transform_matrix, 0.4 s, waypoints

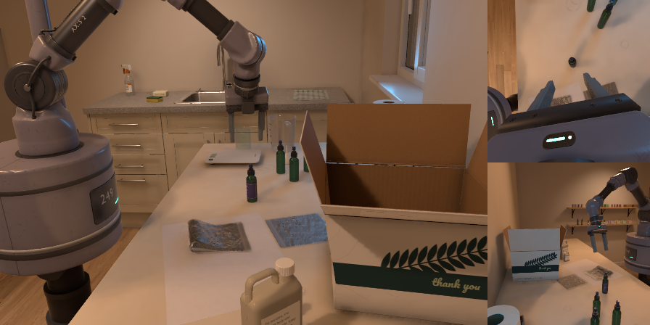R 500 202 235, -9 34 -94, 98 22 -1, 68. Camera 651 -956 546, -13 94 -32, 99 12 -5
matrix: -0.198 0.976 -0.086 0.500 0.916 0.216 0.337 0.202 0.348 -0.012 -0.937 0.235; gripper: 0.068

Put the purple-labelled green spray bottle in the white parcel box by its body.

matrix: -0.022 1.000 -0.007 0.499 0.919 0.023 0.393 0.241 0.393 0.002 -0.919 0.178
